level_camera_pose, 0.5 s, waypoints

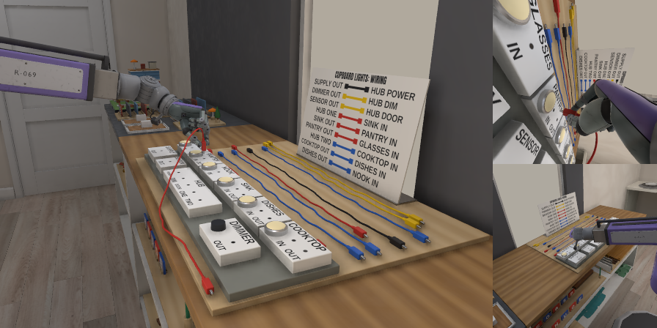R -132 275 1081, 31 66 -68, 92 -4 39, 0, tips 16 42 122, 16 64 122, 7 33 71, -8 29 64, -17 31 57. Base. Camera 1212, 0 30 95, 100 1 0
R467569520531566432592496539000t500500500i500500500m500500500r500500500l500500500 B500500500

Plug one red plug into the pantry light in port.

R467569520531564430593496538000t501508497i501493499m500500499r500500499l501500501
